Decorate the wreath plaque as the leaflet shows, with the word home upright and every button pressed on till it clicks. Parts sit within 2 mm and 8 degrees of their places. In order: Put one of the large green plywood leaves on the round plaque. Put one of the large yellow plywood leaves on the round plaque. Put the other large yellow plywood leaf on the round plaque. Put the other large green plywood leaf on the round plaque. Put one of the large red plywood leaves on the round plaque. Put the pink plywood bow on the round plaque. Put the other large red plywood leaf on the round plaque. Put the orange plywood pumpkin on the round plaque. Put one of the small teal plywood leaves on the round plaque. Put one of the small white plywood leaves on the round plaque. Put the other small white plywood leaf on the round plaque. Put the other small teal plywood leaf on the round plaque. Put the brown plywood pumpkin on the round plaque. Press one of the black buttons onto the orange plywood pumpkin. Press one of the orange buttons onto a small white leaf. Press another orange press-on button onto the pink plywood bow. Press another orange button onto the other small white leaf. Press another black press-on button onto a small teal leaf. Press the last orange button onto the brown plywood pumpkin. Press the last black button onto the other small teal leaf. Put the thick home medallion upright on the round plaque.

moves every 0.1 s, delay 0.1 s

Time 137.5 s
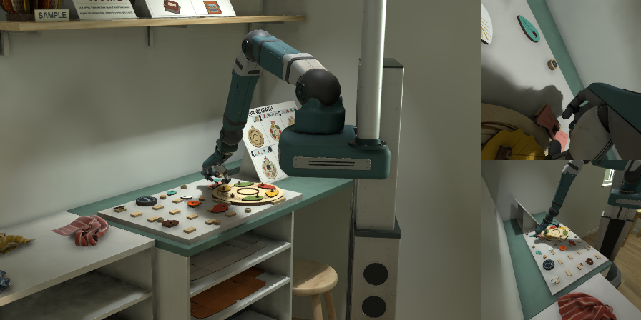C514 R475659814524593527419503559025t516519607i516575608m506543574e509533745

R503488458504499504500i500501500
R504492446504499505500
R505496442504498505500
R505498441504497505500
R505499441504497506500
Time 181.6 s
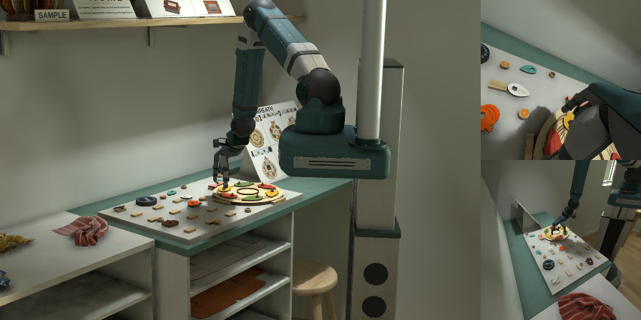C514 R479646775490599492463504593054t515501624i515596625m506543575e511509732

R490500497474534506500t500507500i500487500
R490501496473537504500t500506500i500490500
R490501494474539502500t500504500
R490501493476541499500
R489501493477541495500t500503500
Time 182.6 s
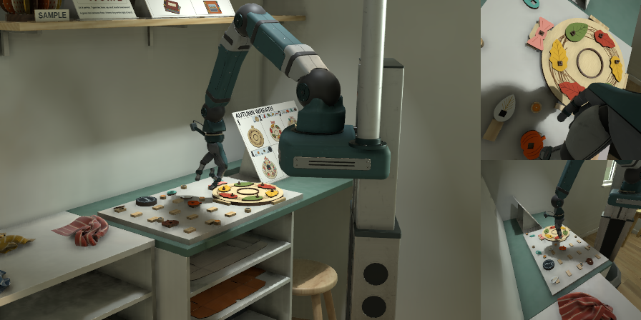C514 R466646767452580464575558532030t515515624i515577625m506543574e503515731

R483498490491538475500
R483498490494537472500
R483499490497534470500
R484501491500529470500
R489508494501519479500
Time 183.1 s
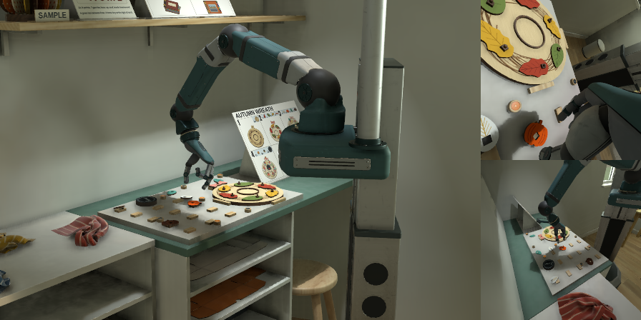C514 R459645762470593479593523471031t515515624i515578625m506543575e491531730

R495513498501509489500
R500511500500503496500
hold
hold
hold
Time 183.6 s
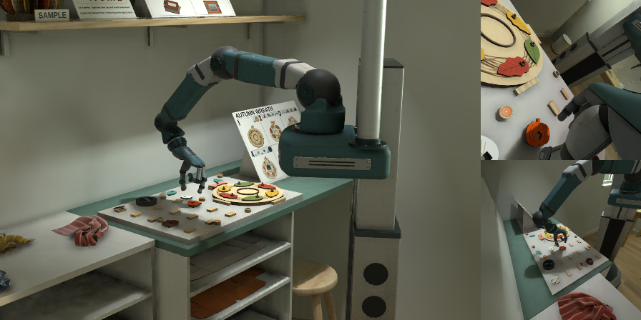C514 R456649760492599485586499449031t515515624i515578625m506543575e486544730

R501503501497496502500i500501500
R501507500492491503500
R502514500485484506500
R503520499480480508500
R503522499481482508500
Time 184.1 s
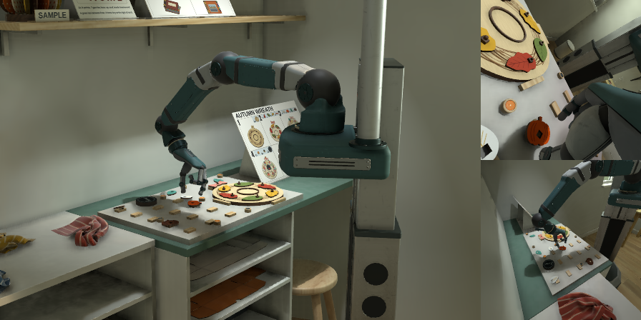C514 R456652760490596473592498460031t515515624i515579625m506543575e486550731

R502521499486487506500
R501515499493493504500
R501509500
hold
R500501500
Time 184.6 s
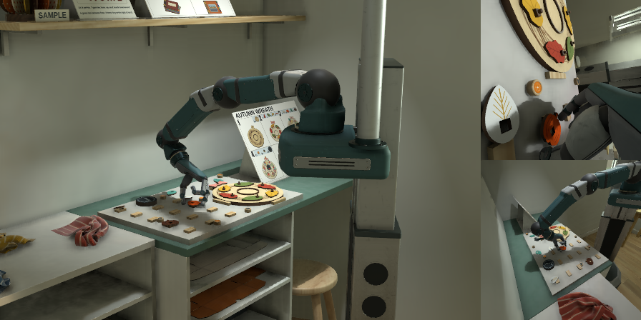C514 R457660758490586451598500480031t515515624i515579625m506543575e488567732

hold
hold
Rt500505500i500495500
hold
Rt500505500i500495500
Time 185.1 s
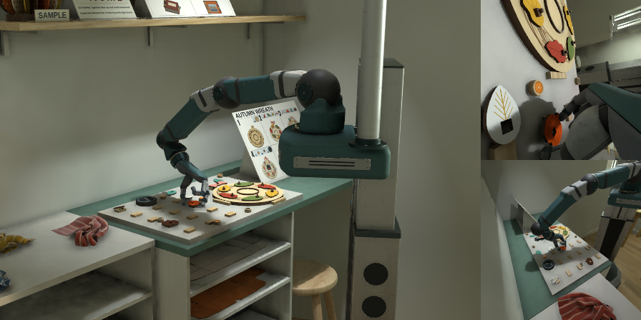C514 R457661759490587451598500480028t515517625i515576625m506543575e488567732

Rt500505500i500495500
Rt500504500i500495500
Rt500504500i500495500
Rt500502499i500498499m500501499
Rt500503499i500497499m500500497
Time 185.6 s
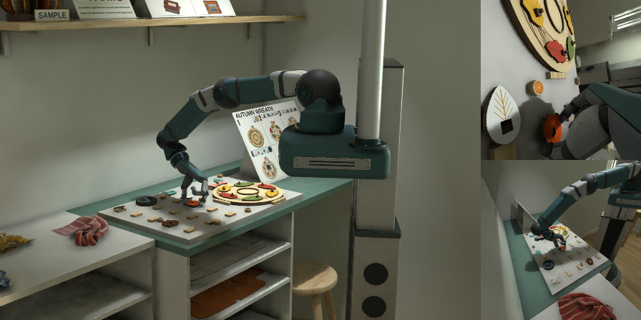C514 R457661759490587451598500480021t515522625i515572626m506543575e488567732

Rt500505499i500495499
Rm500500497
Rm500500497
hold
hold
R501500501503503499500
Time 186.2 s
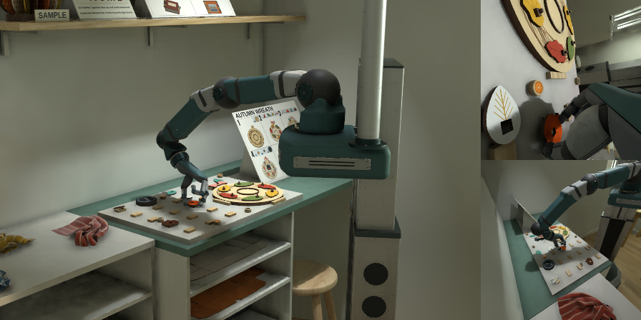C514 R457661759490587451598500480020t515522624i515571625m506543569e488567732

R501500501506506498500
R502499501509508497500
R502499501510510497500
R501499501512511496500
R501499501512513495500m500501499
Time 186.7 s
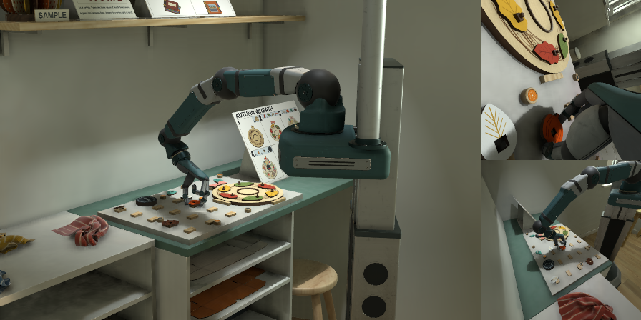C514 R458661760488593465594500467020t515522624i515571625m506543569e487560733

R500499500511513494500
R500500498510512495500
R499500498509511495500
R499499498507509496500
R499498499504505497500
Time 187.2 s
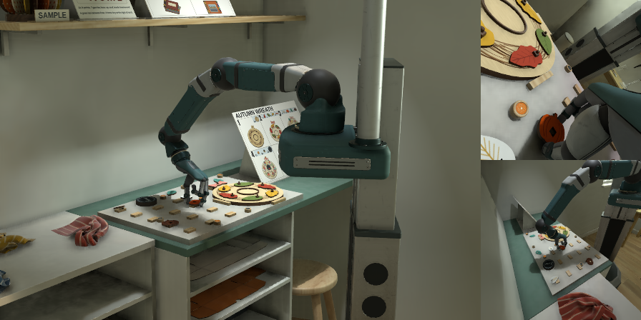C514 R458661760491599486585500448021t515522624i515571625m506544568e486553732

R500496500
R501492500
R501488500500500500500
R500487500
R500488500
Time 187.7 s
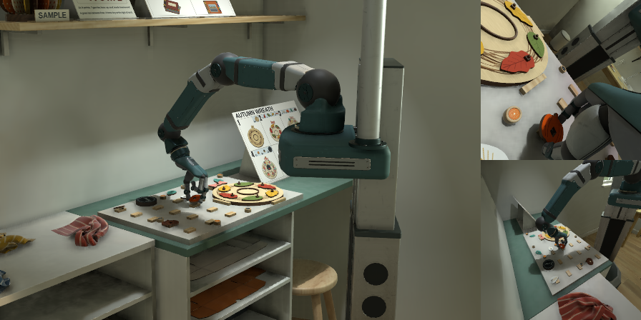C514 R458657760492599488584500445021t515522624i515571625m506544568e486549731

hold
R500497500
hold
hold
R501493500500499501500
R504486501499497504500
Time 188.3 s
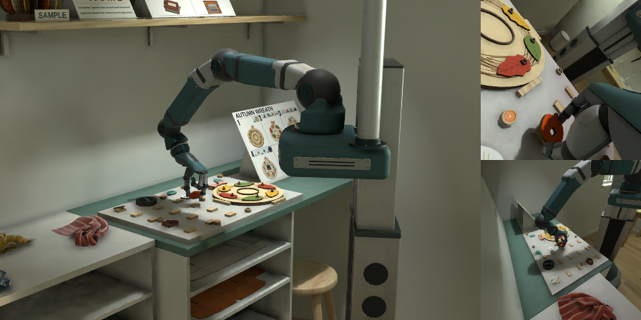C514 R458654760492599488584500445021t515522624i515571625m506544568e486546731

R514486503498488514500
R525492505497478524500
R533496507498470529500
R534500507500466529500
R532502507504463527500
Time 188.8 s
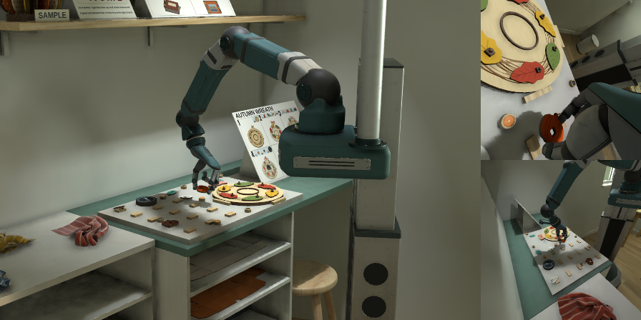C514 R466650762468592479592525470021t515522624i515571625m506544568e495528733

R530502507507462525500
R529502507510460521500
R528502508512459518500
R526501508514459514500
R524500508516458511500
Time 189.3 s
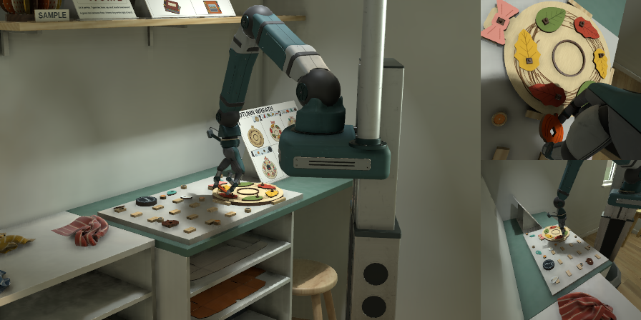C514 R482650766454579459571560536021t515522624i515571625m506544568e510514736

R524500508518458507500
R523499508519458504500
R523498506520459500500
R522497506521459497500
R521498504521460494500
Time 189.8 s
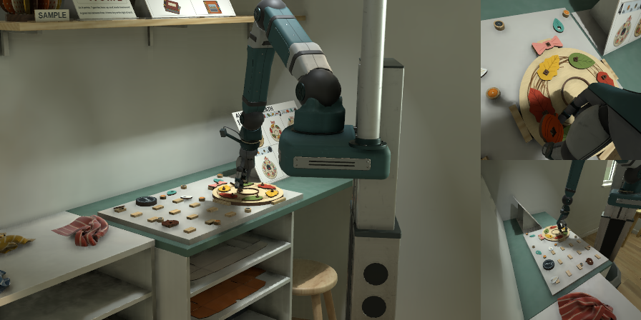C514 R496650771478588459515545588021t515522624i515571625m506544568e519509737

R520498503522461491500
R519498502523462488500
R519499502522464486500
R515506500518473488500
R510513500512482491500
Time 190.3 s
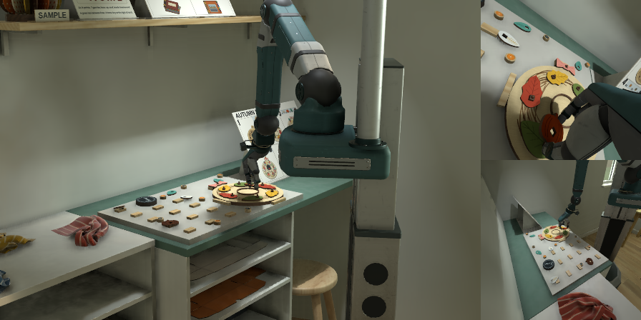C514 R507649774512599494454511588021t515522624i515571625m506544568e523507737

R505514500506491495500
R502510500
hold
R500501500
hold
